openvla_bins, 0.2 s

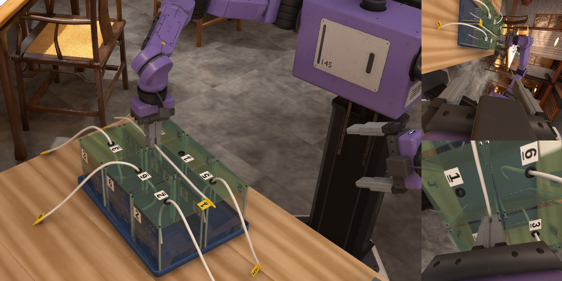R -143 -1 1372, -5 81 59, -84 28 -46, 5. L 278 29 1030, -67 -3 74, -22 -94 -24, 94. Camera 966, 5 -81 -59

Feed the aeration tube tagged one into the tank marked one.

128 127 127 128 128 128 16 128 128 128 128 128 128 255
